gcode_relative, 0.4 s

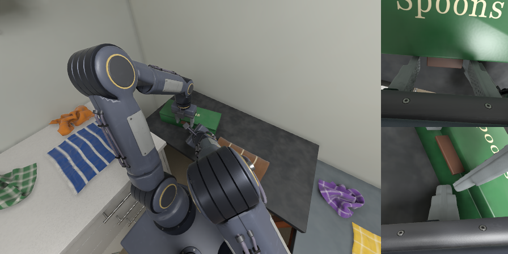R 395 299 30, 46 65 -60, 85 -14 50, 0. L 390 339 75, 0 -1 -100, 24 -97 1, 68. Base. Camera 33 46 629, 50 36 -79, 58 -81 0

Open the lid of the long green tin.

T1 G91 G1 X1.2 Y0.7 Z-0.6 A0.1 B-0.2 C-0.2 S0.3
T2 G91 G1 X0.0 Y-0.2 Z-6.9 A0.2 B-0.2 C0.0 S68.2
